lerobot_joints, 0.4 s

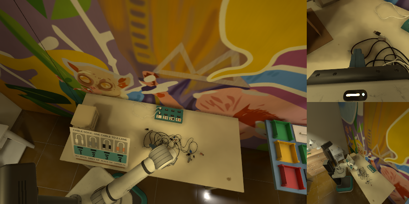R joints 20 52 114 67 59 16, 513 24 817, 7 81 -58, 100 -10 -1, 0. Torso joints 511. Base. Camera 173 -166 2194, 41 26 -87, 62 -78 6
{"j1.pos": 19.8, "j2.pos": 52.2, "j3.pos": 114.2, "j4.pos": 67.0, "j5.pos": 59.2, "j6.pos": 15.8, "grip.pos": 0, "t1.pos": 510.7, "forward.pos": 0.0, "left.pos": 0.0, "turn_left.pos": 0.0}

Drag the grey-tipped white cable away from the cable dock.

{"j1.pos": 19.4, "j2.pos": 46.1, "j3.pos": 120.6, "j4.pos": 67.6, "j5.pos": 59.1, "j6.pos": 15.5, "grip.pos": 0, "t1.pos": 510.6, "forward.pos": 0.1, "left.pos": 0.0, "turn_left.pos": 0.0}
